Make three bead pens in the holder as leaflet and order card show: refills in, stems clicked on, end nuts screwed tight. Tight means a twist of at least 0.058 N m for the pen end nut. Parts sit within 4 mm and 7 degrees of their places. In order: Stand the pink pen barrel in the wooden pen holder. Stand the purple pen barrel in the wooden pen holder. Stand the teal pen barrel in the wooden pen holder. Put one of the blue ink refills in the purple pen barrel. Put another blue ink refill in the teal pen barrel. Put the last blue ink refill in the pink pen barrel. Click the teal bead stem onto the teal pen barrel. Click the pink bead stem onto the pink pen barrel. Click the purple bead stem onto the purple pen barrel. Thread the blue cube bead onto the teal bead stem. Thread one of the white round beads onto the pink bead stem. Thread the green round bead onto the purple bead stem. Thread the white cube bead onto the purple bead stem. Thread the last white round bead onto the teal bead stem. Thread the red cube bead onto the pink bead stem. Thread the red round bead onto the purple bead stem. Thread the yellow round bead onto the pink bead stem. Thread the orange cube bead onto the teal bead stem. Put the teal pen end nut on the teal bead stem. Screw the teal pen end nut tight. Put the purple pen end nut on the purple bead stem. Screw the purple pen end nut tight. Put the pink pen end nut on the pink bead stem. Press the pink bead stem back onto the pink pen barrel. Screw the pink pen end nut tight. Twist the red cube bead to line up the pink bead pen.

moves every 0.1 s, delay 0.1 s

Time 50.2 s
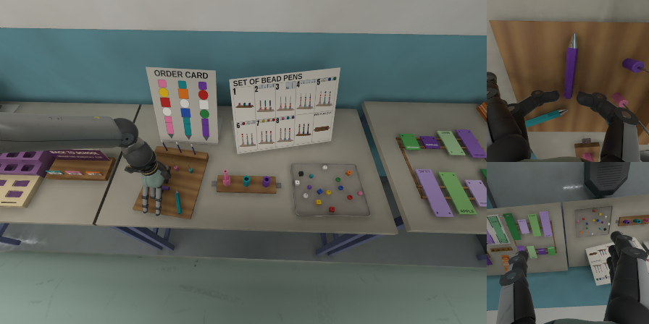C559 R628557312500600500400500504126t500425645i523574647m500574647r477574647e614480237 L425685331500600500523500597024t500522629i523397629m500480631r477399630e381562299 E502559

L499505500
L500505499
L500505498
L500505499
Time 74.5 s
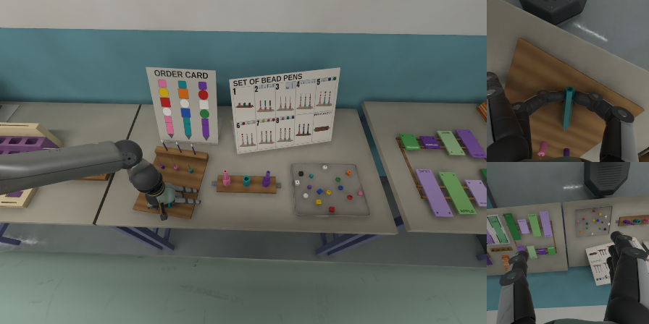C559 R628557312500600500400500504126t500425645i523574647m500574647r477574647e614480238 L432688316500600500404500472012t500517629i523398630m500487631r477399631e375579286 E502559

Lt500497499i500506505m500504498r500506505
Li500506505m500504499r500505504
Li500507505r500505504
Lt500497499i500507504r500506504
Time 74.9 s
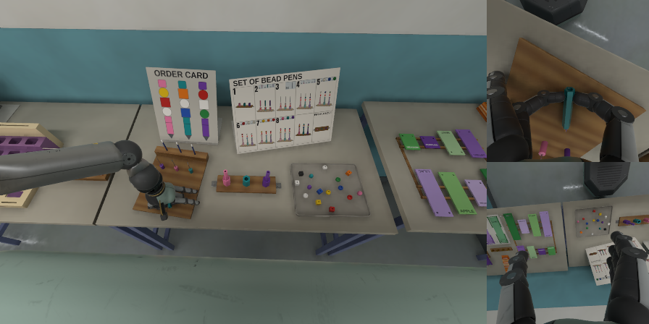C559 R628557312500600500400500504126t500425645i523574647m500574647r477574647e614480238 L432688316500600501404501472010t500516628i523405636m500488630r477403634e375579285 E502559

Li500505503m500504498
L498501499i500506504m500505498
Li500507504r500507505
hold
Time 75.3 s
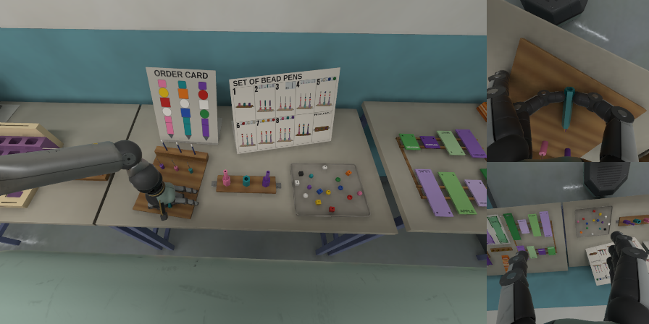C559 R628557312500600500400500504126t500425645i523574647m500574647r477574647e614480238 L432688316501600501404501472010t500516628i523409638m500489630r477404635e375579285 E502559

hold
hold
L498491499i500507504r500507505
L497483498
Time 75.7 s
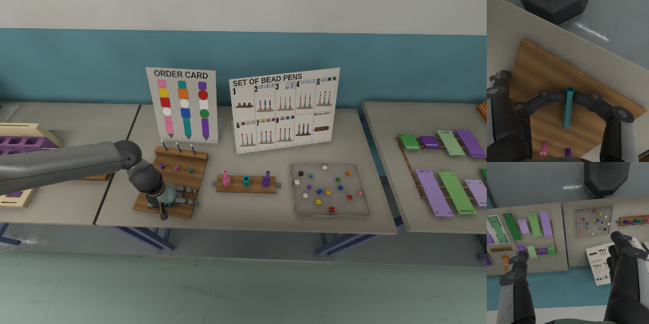C559 R628557312500600500400500504126t500425645i523574647m500574647r477574647e614480238 L432688316501600501404501472010t500516628i523411639m500489630r477405635e375579285 E502559

L497487499t500496499r500505503
L499496499501500500500
L500505499r500502501
L500511499r500503501
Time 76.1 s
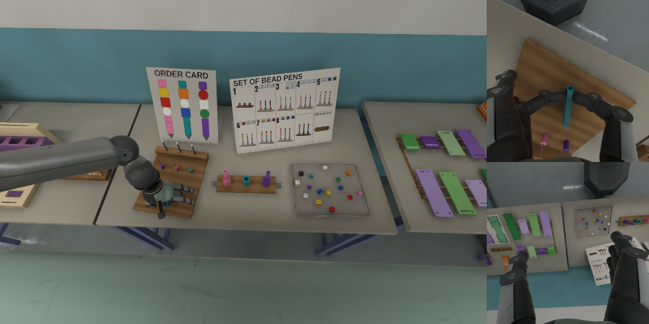C559 R628557312500600500400500504126t500425645i523574647m500574647r477574647e614480237 L432684316500600501404501472008t500515629i523417643m500490630r477413641e374577285 E502559

L500509500
Lm500505498r500503502
hold
L500502499500500501500
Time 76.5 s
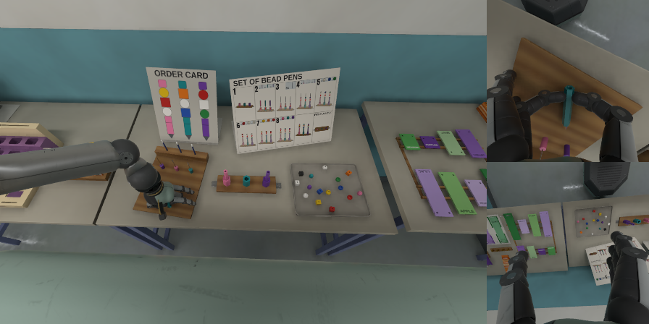C559 R628557312500600500400500504126t500425645i523574647m500574647r477574647e614480238 L432687316501600501404502472008t500515629i523416642m500489630r477415641e374578285 E502559

hold
L500503499r500501500
L500505498
L500499499500500501500
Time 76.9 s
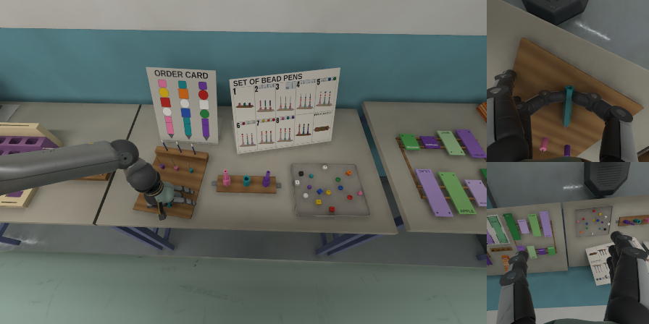C559 R628557313500600500400500504126t500425645i523574647m500574647r477574647e614481238 L432687316502600502404502472008t500515629i523416642m500489631r477415642e374578284 E502559

Li500502501r500503502
hold
hold
hold
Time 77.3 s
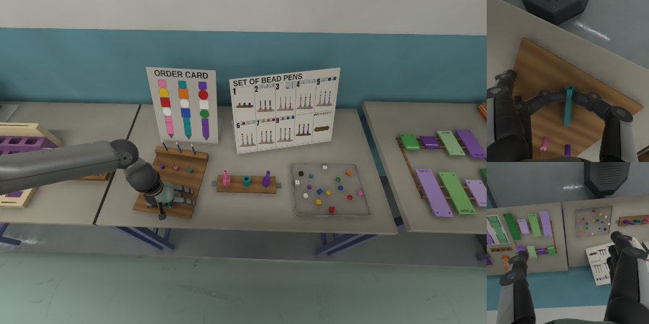C559 R628557313500600500400500504126t500425645i523574647m500574647r477574647e614480238 L432686316502600501404502472008t500515629i523417642m500489631r477416642e374578284 E502559

hold
Lt500498499m500503498r500501500
Lt500499500i500501500m500501500r500501500
Lt500501500i500500501m500499500r500499500
L499500498i500500501r500500501
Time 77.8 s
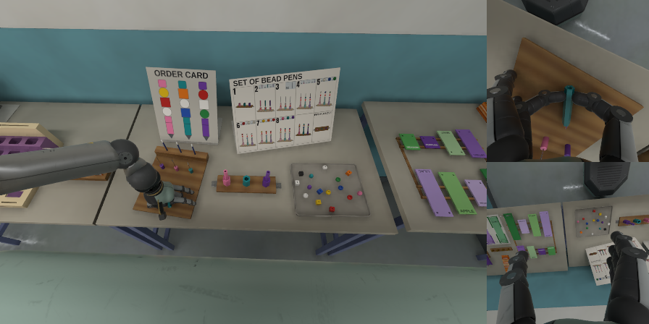C559 R628557312500600500400500504126t500425645i523574647m500574647r477574647e614480238 L432686316502600502404502472008t500515629i523417642m500489631r477416642e374578284 E502559

Lt500502500i500501500m500499500r500501500
Li500499499m500498500r500500499
Lt500504500m500496500r500499499
L500501499500500501500t500507500i500495497m500492500r500495497
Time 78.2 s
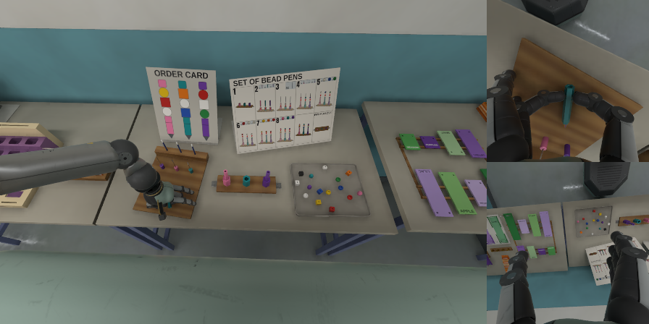C559 R628557312500600500400500504126t500425645i523574647m500574647r477574647e614480238 L432686316502600502404502472011t500516629i523416642m500488631r477416642e374578284 E502559

Lt500505500i500494496r500491494
Li500492495r500487491
Li500485489r500487491
Li500488491
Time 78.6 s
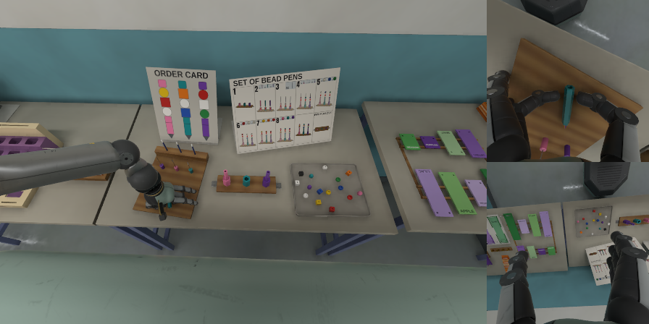C559 R628557312500600500400500504126t500425645i523574647m500574647r477574647e614480238 L432687316501600501404501472023t500522629i523408637m500481631r477404635e374579284 E502559

L499497499r500496497
L499492499
L500487499
L500481498499500501500r500499499
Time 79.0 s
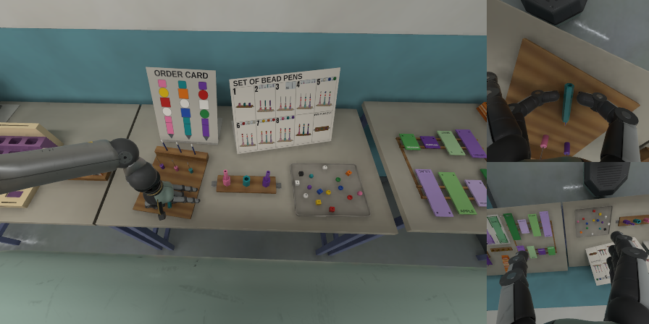C559 R628557312500600500400500504126t500425645i523574647m500574647r477574647e614480237 L432685316501600502404501472024t500522629i523398629m500480631r477399630e374578284 E502559

L499479498
L499490500499500501500
L499502499
hold
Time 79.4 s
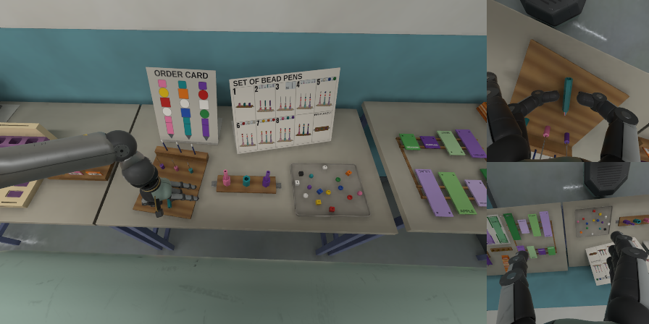C559 R628557312500600500400500504126t500425645i523574647m500574647r477574647e614480238 L432679316500600500404500472024t500522629i523398629m500480631r477398629e373575285 E502559

L500501499
hold
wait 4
L500501499
L499503500
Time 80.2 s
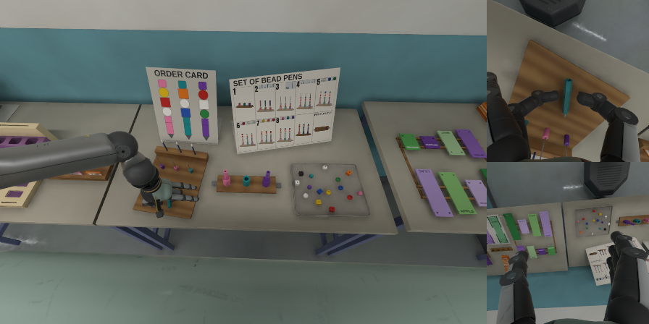C559 R628557312500600500400500504126t500425645i523574647m500574647r477574647e614480237 L431680315499600500404499472024t500522629i523398629m500480631r477398629e373576285 E502559

L499505500
L500505500
L500505500500501500500
L500505500
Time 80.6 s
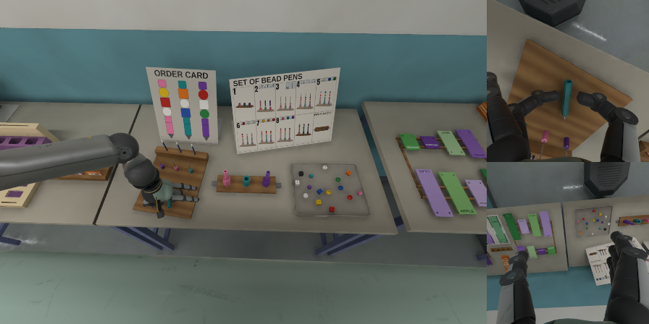C559 R628557312500600500400500504126t500425645i523574647m500574647r477574647e614480237 L431682316499600500404499472024t500522629i523398629m500480631r477398629e374577285 E502559

L500505499
L499505499
L499505500
L499505500
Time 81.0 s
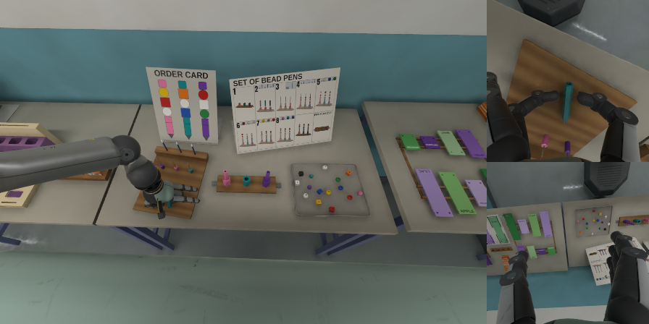C559 R628557312500600500400500504126t500425645i523574647m500574647r477574647e614480237 L431685316499600500404499473024t500522629i523398629m500480631r477398629e375578285 E502559

L500505499
L500505499
L500505499
L500505499
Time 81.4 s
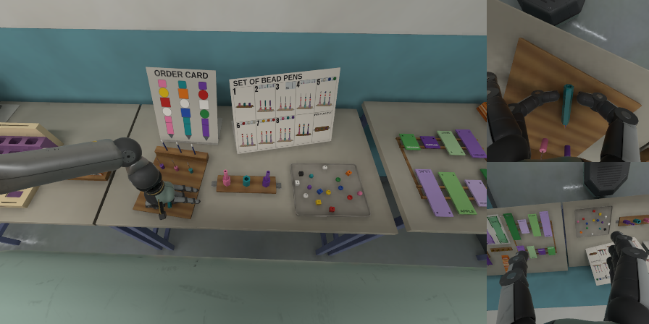C559 R628557312500600500400500504126t500425645i523574647m500574647r477574647e614480237 L431687316499600500404499473024t500522629i523398629m500480631r477398629e375579285 E502559

L500504499
L500503499
L500499499
Lt500499500
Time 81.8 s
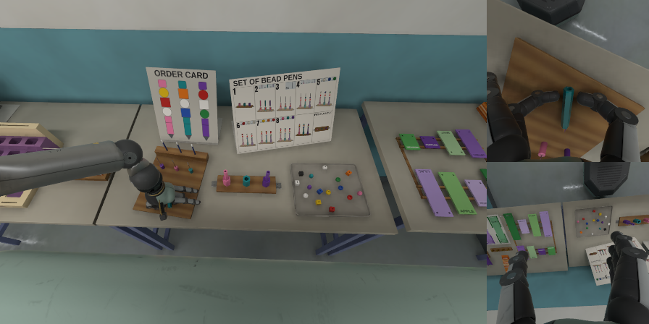C559 R628557312500600500400500504126t500425645i523574647m500574647r477574647e614480238 L431689316499600500404499473024t500522629i523398629m500480630r477398629e375580285 E502559

hold
hold
hold
hold
Lt500498500m500503500
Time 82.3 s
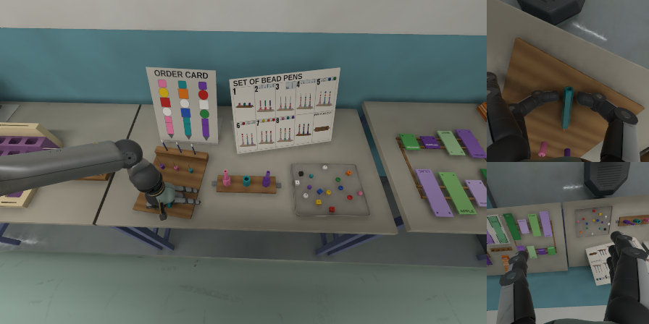C559 R628557312500600500400500504126t500425645i523574647m500574647r477574647e614480237 L431688316499600500404499473024t500522629i523398629m500480631r477398629e375580285 E502559

Lt500495500m500505500
Lm500505500
Lt500496500m500505500
Lt500497500m500505500
Lt500497500m500505500
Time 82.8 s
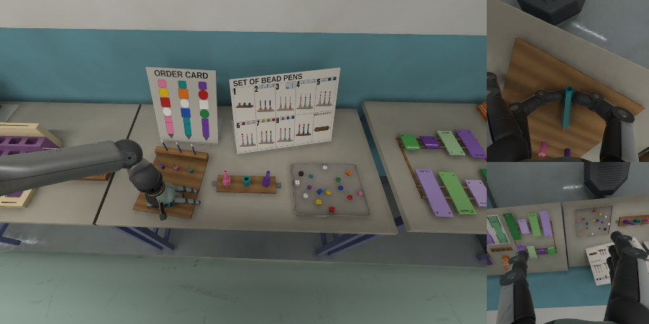C559 R628557312500600500400500504126t500425645i523574647m500574647r477574647e614480237 L431688316499600500404499473014t500517629i523398629m500485631r477398629e375580285 E502559

Lt500501500m500501500
Lt500500499i500502502m500503498r500502502
L499501499t500498498i500506505m500505497r500506505
hold
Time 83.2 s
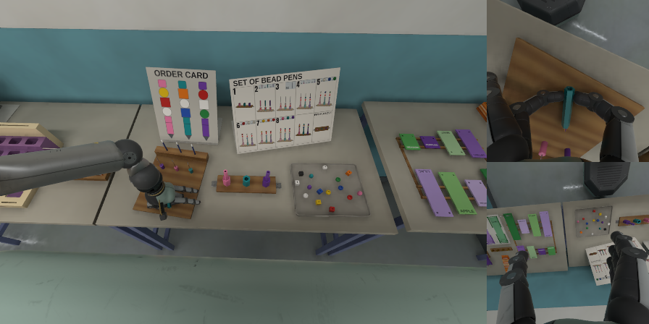C559 R628557312500600500400500504126t500425645i523574647m500574647r477574647e614480238 L431688316499600500404499473012t500517629i523398629m500487631r477398630e375580285 E502559

Lt500497498i500506505m500505498r500506505
Lt500497499i500506505r500506505
L499501499i500507505r500506505
Lr500507505
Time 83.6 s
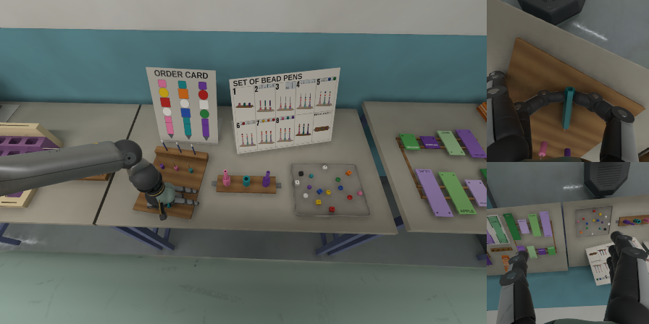C559 R628557312500600500400500504126t500425645i523574647m500574647r477574647e614480238 L431688316500600500404500473010t500516628i523405635m500489630r477401633e375580285 E502559

L499501499
Li500505504r500506505
Li500506504
hold
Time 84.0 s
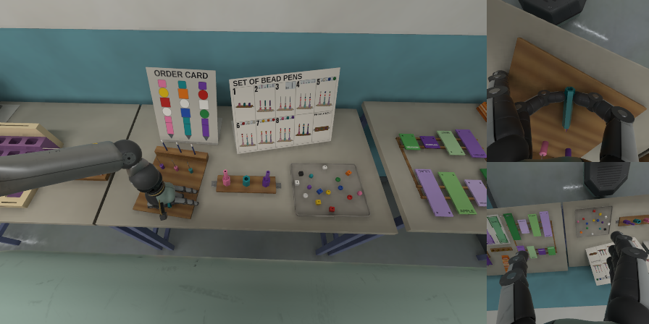C559 R628557312500600500400500504126t500425645i523574647m500574647r477574647e614480238 L432688316500600500404500473010t500516629i523407637m500489630r477403634e375580285 E502559

Li500503502
Lt500496498i500504502
hold
hold
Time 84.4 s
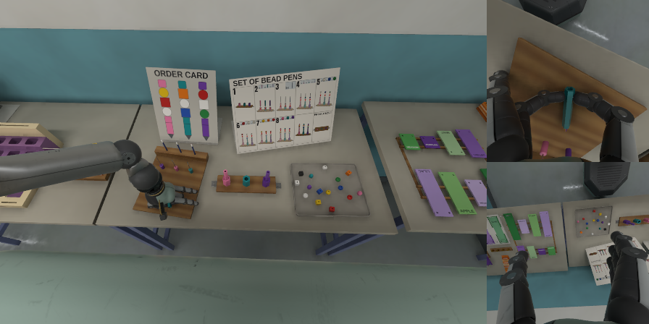C559 R628557312500600500400500504126t500425645i523574647m500574647r477574647e614480238 L432688316501600500404501473010t500516629i523408638m500489630r477403634e375580285 E502559

L498488499i500507504
L496478498
L489484500500500500500t500497499i500507504
L483496499
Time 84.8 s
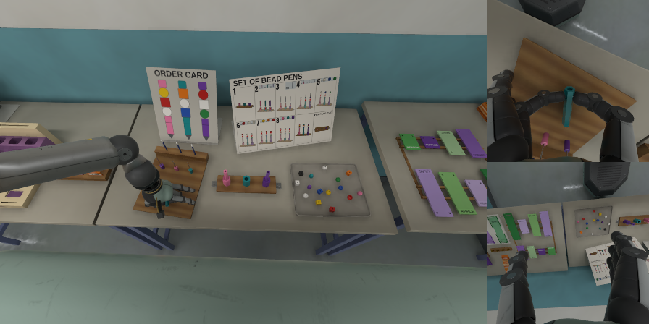C559 R628557312500600500400500504126t500425645i523574647m500574647r477574647e614480237 L431683316500600500404500473009t500516628i523414641m500489630r477408638e374578284 E502559

L487508499
L495514500
L499511499
L501503500501500500500
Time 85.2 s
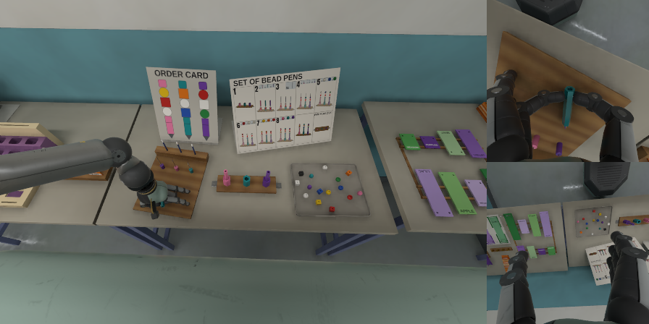C559 R628557312500600500400500504126t500425645i523574647m500574647r477574647e614480238 L426686316500600500404500474009t500516629i523416642m500489630r477408638e372577282 E502559

hold
L500501499
L500502499
L500503499
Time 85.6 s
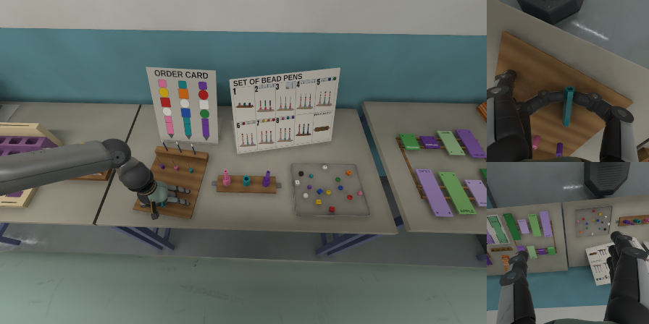C559 R628557313500600500400500504126t500425645i523574647m500574647r477574647e614480238 L426686316501600501404501474009t500516629i523417642m500489630r477408638e372577281 E502559

L500499499500500500500
L500499499500500501500
hold
hold
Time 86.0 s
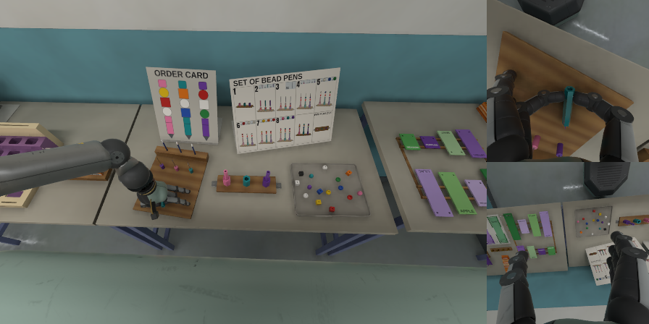C559 R628557313500600500400500504126t500425645i523574647m500574647r477574647e614480238 L426686316502600500404502474009t500516629i523416642m500489630r477408638e372577281 E502559

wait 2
Lr500501501
Lt500499499m500502499
Lt500501500i500501500m500499500r500499500
Li500501500
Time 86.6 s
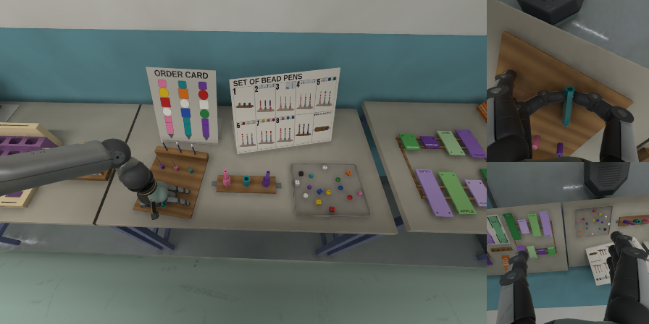C559 R628557312500600500400500504126t500425645i523574647m500574647r477574647e614480238 L426686316501600500404501474010t500516629i523416642m500488630r477409639e372577281 E502559

Lt500501500i500500501m500499500r500499499
Lt500501500i500500501
Lt500503500m500498500
Lt500506500i500499499m500494500r500498499
